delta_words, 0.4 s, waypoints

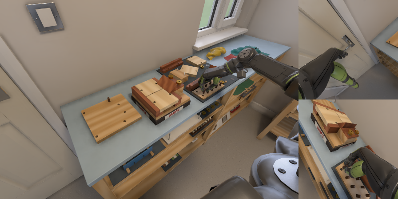R 292 445 551, -6 100 3, -92 -6 40, 4, tips 16 38 123, 24 56 125, 6 57 125, -10 41 61, -22 40 55. L -499 195 180, 0 100 0, 45 0 -89, 96, tips 15 12 123, 21 -106 124, 4 -106 125, -13 -107 122, -28 -104 102. Base. Camera 513, 0 69 73, 100 0 0

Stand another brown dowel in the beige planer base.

R left 63 up 63 near 13 ccw 1 close 1t500501500i500500500m500500500r500499500l501500499 L tipaway 0 B500500500
